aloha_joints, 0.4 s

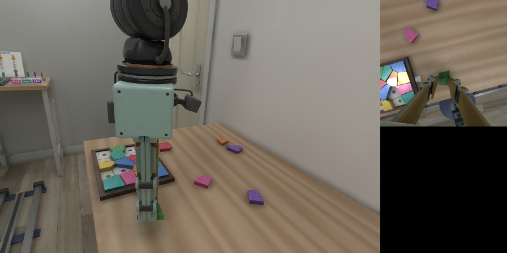R joints -4 36 134 -1 9 28, 570 37 63, 0 0 -100, -40 -92 0, 33. Torso joints 154. Camera 470 -276 356, 47 81 -37, 88 -48 7
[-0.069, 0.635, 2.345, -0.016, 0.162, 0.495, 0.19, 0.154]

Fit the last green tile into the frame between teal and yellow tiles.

[-0.108, 0.619, 2.350, -0.008, 0.175, 0.908, 0.17, 0.154]
